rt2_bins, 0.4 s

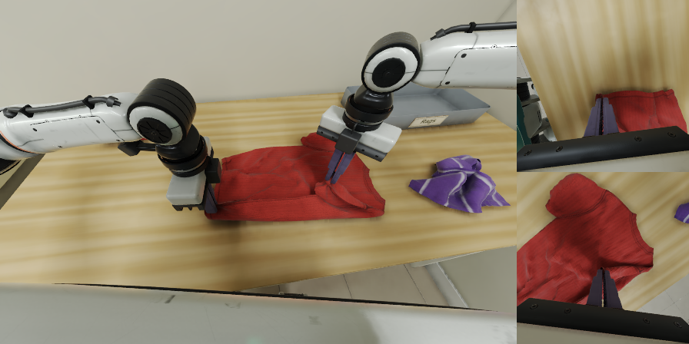R 414 -171 75, -2 -3 -100, -60 -80 4, 4. L 328 126 51, 1 0 -100, 100 9 1, 3. Base. Head 3 53. Camera 144 4 436, 60 3 -80, 5 -100 0

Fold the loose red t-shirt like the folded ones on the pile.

0 131 126 133 128 129 123 255 129 128 131 128 128 128 255 128 128 128 128 128
